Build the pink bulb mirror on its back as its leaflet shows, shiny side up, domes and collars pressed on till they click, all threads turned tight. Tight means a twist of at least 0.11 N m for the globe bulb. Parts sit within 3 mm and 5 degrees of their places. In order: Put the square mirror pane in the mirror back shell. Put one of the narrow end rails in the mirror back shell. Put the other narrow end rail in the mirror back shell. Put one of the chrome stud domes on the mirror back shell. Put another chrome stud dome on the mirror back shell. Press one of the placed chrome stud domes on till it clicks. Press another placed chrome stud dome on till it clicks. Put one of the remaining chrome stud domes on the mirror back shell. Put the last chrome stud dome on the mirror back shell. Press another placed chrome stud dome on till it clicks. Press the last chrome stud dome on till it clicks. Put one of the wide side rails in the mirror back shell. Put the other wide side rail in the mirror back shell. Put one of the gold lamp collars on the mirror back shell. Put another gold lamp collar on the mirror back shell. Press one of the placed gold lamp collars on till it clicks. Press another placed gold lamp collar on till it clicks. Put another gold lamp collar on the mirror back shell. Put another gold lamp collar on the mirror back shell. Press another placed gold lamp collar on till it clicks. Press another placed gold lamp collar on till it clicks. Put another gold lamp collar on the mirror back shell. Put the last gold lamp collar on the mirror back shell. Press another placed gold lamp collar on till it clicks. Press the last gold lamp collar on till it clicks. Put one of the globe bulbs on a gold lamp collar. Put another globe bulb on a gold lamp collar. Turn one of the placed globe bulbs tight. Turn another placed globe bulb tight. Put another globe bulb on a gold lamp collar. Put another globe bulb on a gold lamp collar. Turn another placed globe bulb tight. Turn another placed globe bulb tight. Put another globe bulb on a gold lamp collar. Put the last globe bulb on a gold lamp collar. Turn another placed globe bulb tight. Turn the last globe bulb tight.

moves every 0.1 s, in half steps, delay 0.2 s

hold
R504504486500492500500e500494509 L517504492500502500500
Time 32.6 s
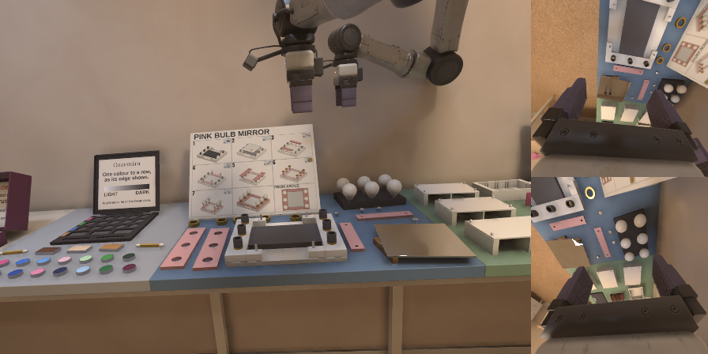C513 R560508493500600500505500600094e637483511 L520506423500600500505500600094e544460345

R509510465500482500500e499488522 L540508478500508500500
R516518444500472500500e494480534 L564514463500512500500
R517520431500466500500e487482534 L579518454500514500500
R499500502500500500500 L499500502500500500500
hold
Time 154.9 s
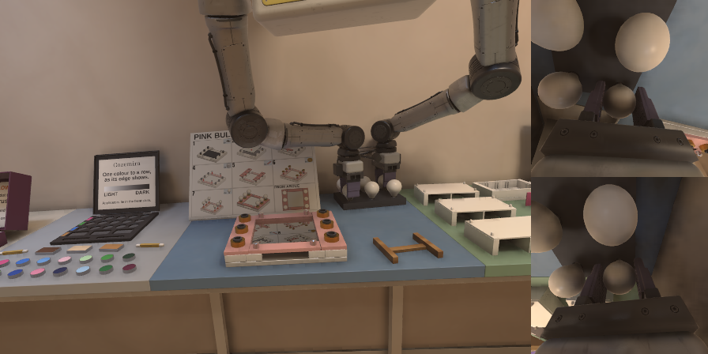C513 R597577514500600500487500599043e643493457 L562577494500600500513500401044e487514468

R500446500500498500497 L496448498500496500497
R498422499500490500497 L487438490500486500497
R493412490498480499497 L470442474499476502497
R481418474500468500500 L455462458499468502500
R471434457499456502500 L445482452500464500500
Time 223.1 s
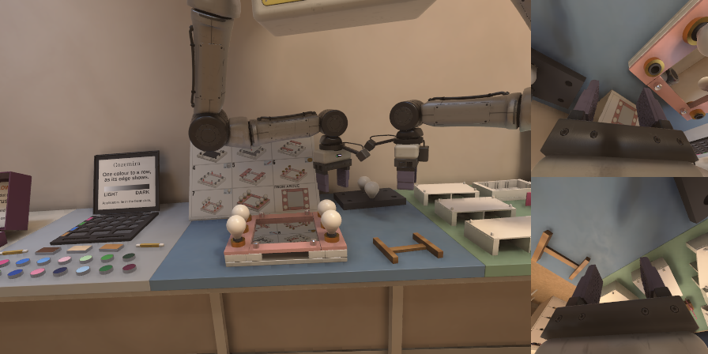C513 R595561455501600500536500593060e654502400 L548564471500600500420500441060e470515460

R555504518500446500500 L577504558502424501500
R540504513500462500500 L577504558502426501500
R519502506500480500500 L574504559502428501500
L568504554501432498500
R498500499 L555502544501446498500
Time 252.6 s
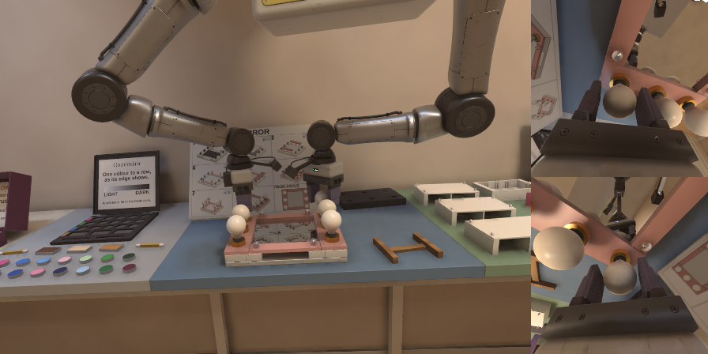C513 R535569455500600500420500560053e615511446 L481569458501600500533500405054e417490419

R499498502498388499497 L502500501500386500497
R500500500500388500497 L500500500500386500497
R500500500499386502497 L500502500500388500500
R500500500497386501500 L500500500499388502500
R500498500498396499497 L500500500499396502497
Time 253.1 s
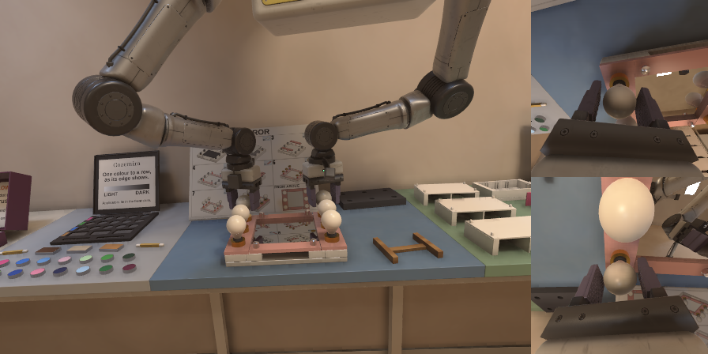C513 R535569455500600500408501461053e613500465 L481569458501600500598499481051e434496397

R500498500500434500500 L501500498500434500500
R498500499500476500497 L498500499500476500497
hold
R500500500500500500497 L499500502502500501497
L500500500
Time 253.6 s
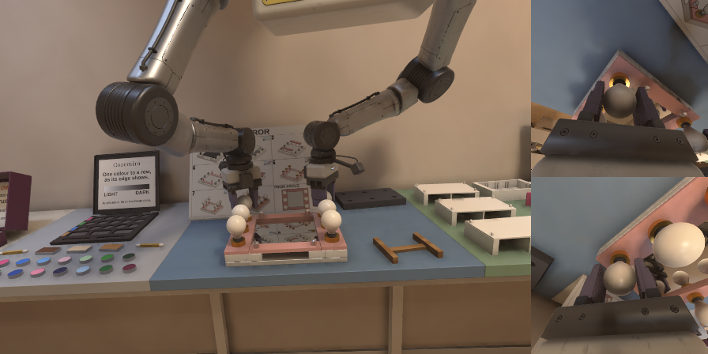C513 R535569455500600500447500415045e609493473 L481570458501600499591500540045e448499387

R500500500500500500497 L500500500500502500497
R500500500500500500497 L500500500500502500497
R500500500500500500497 L500500500500500500497
R500500500500500500497 L500500500500500500497
R500500500500508500497 L500500500500508500497
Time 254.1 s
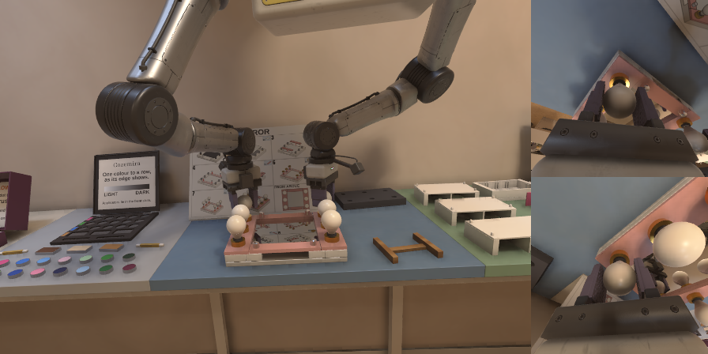C513 R535569455500600500448500415043e609493473 L481570458500600500592500540044e448499387

R500500500500546500497 L500500500500546500497
R500500500500588500497 L500500500500586500497
R500500500500608500500 L500500500500608500497
R500500500500612500500 L502500501500612500497
R500500500500612500500 L502500501500612500500
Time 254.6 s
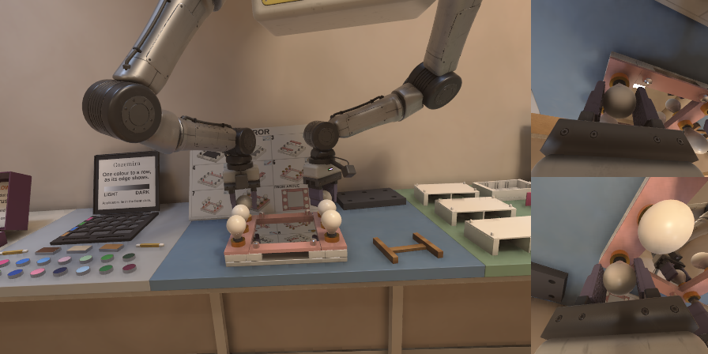C513 R535569455501600500412500453043e612500465 L481570458500600500599500489044e434496397

R500500500500612500500e513544425 L502500501500612500497
R502500501500610500500 L502500501500612500500
R502500501500610500500 L502500501500612500497
R502500501502612501500 L502500501500610500500
R502500501502612501500 L502500501502610501497
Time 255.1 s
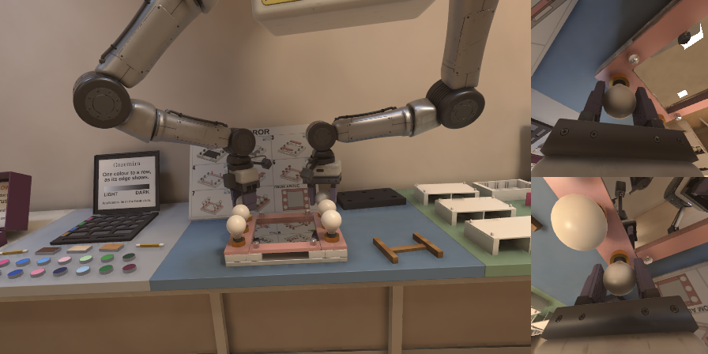C513 R535569455500600499414501551043e615511446 L481570458500600500541499409044e417490420

R502500501500612500500 L502500501502610501497
R502500501500612500500 L502500501500612500500
R503500499500612500500 L502500501501612498500
R503500499500610500500 L502500501501612498500e491486546
R503500499500610500500 L502500501502610501500
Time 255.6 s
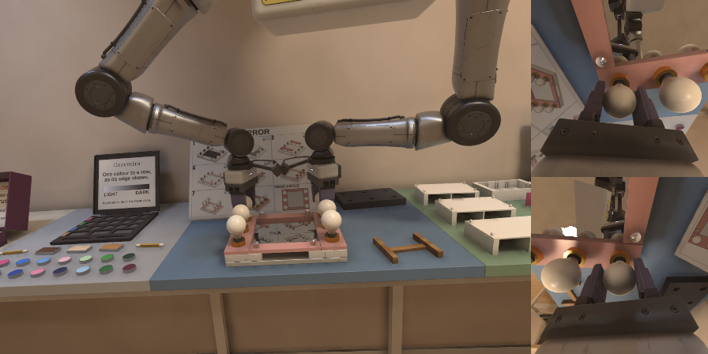C513 R535570455500600500500500600043e611518425 L481570458500600500443500418044e412485438

R503500499500612500500 L502500501502610501497
R503500499500612500500 L502500501500612500500
R503500499498610499500 L502500501500612500497
R503500499498610499500 L502500501501612498497
R503500499500612500500 L502500501501612498497
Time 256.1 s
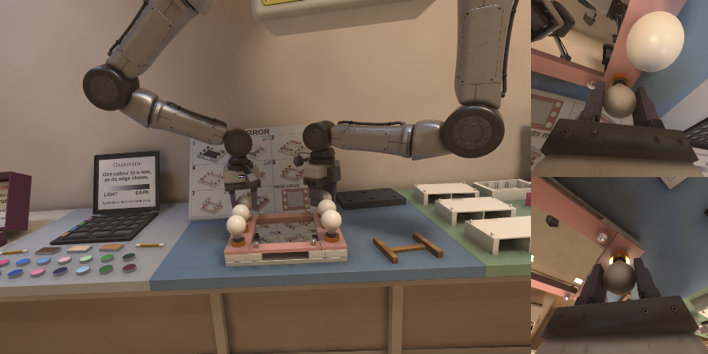C513 R535570455500600500585500552043e600520405 L481570458500600500400500506044e411482450

R503500499500612500500e441490437 L502500501500612500500
R503500499500612500500 L503500499500612500500
R501500503501614498500 L502500501500614500500
R503500503501610498512 L502500501500608500512
R502500501502576501500 L503500499500576500500
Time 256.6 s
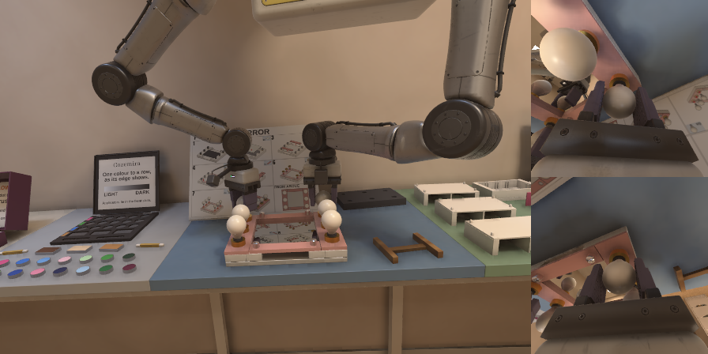C513 R535570455500600499589499455044e583517389 L481570458500600500452500588045e412480460

R500500500502540501500 L503500499500542500500
R500500500501516498500 L503500499
R497498503500506500500
Re505502504
hold
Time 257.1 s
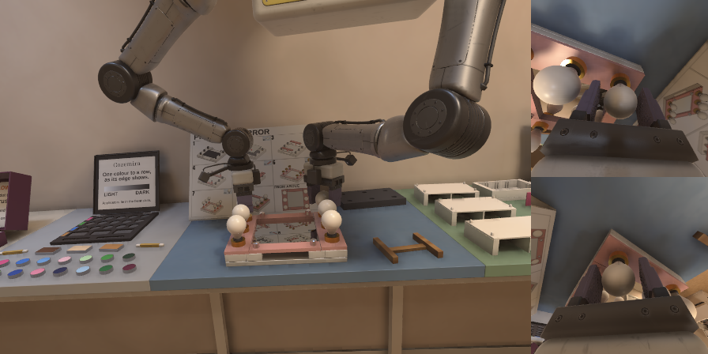C513 R535570455500600499566499425056e575514384 L481570458500600500487500599057e413479463

hold
hold
R500474500 L500484500
R501446498500498500533 L500466500
R509434491500488500500 L497454501
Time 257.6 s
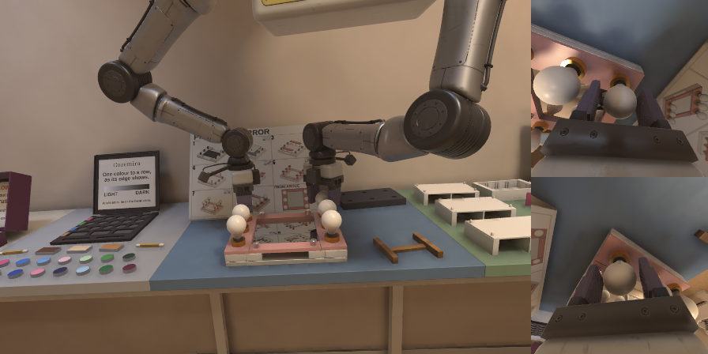C513 R535568455500600499566499425056e575514385 L481569458500600500487500599057e413478463

R520438480500476500500 L496452498500500500533
R534456467500468500500 L486454487500488500500
R541474457500464500500 L472460474500474500500
R545486452500464500500 L457472464500468500500
R547490453500464500500e575500474 L454484460500466500500
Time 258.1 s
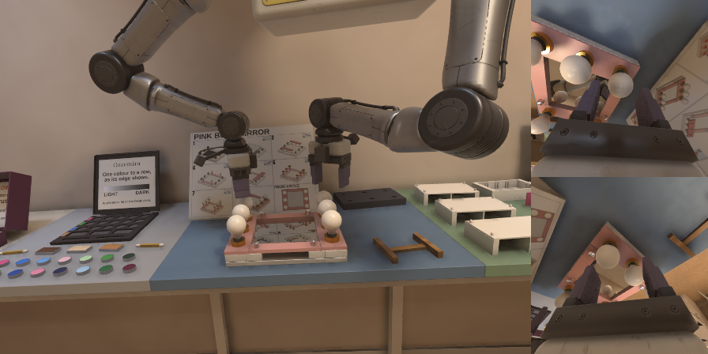C513 R541554449500600500581500441075e583514379 L478557455500600500478500598063e407470462

R547492453498464499500e578498477 L452490459500464500500
R546492455498464499500 L451490459500464500500
R544494456500466500500 L449490458500464500500
R543494458500468500500 L449490458500464500500
R535494465500474500500 L452492459498464499500
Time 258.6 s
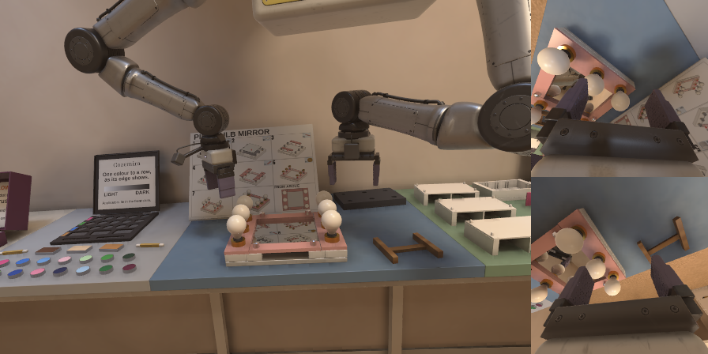C513 R553552436500600500596500471089e603513372 L465553445500600500448500585090e399459455

R524496476500480500500 L455492463498466499500
R511498490 L463492470500474500500
R503500497 L473494477500482500500
R500500500 L488498488
hold
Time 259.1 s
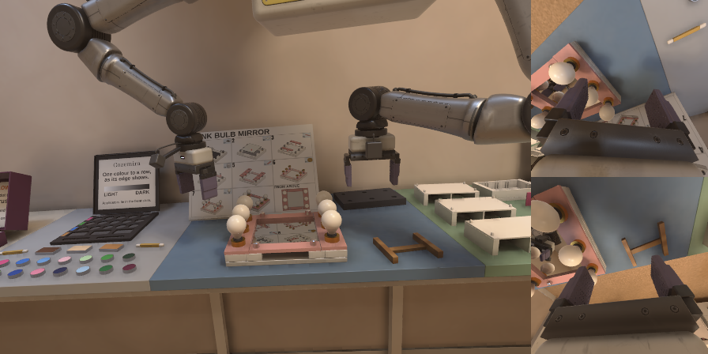C513 R559551431500600500599500485089e612511369 L454551436501600500427501569090e396450451

L500500500
hold
hold
hold
hold
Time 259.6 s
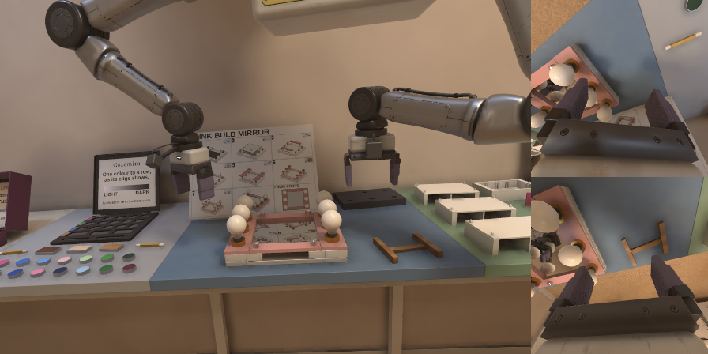C513 R559551431500600500599500485089e612511369 L454551435501600500427501568090e396449451

hold
hold
hold
hold
hold
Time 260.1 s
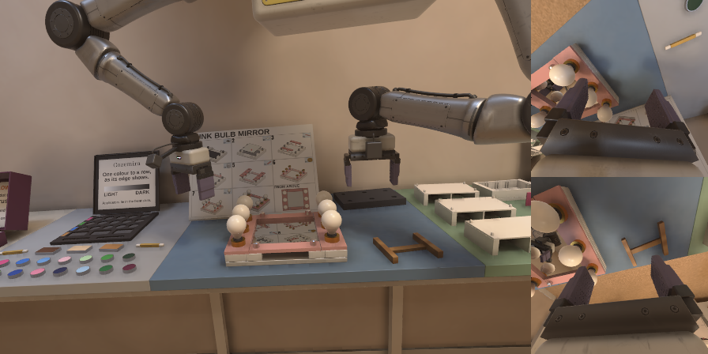C513 R559551431500600500599500485089e612511369 L454551435501600500427501568090e396449451

hold
